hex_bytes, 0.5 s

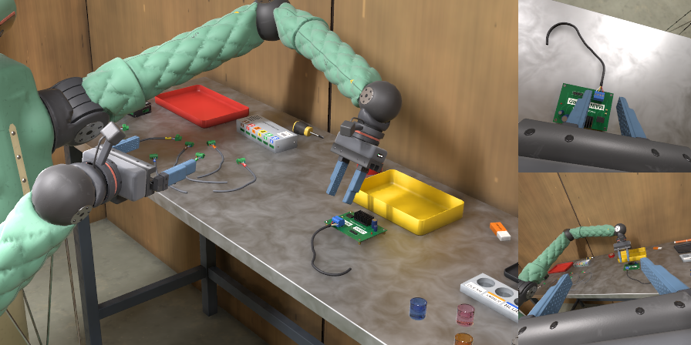R -164 566 1272, 57 7 82, 81 10 -58, 110. L 164 810 1615, -39 87 -30, -60 0 80, 41. Camera 888, 0 43 91, 100 1 0

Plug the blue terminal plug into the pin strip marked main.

8027FA7FC80080080000089589158D800800800A1B
